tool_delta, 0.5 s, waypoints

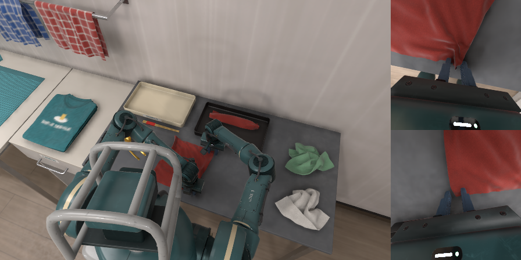R 56 1108 612, 1 100 0, -95 0 33, 24. L -50 1108 412, -1 100 0, 95 1 -31, 24. Base. Camera 1122, -2 83 56, 100 3 0

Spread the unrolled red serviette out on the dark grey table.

R501499503500500500487 L500500501499500500487
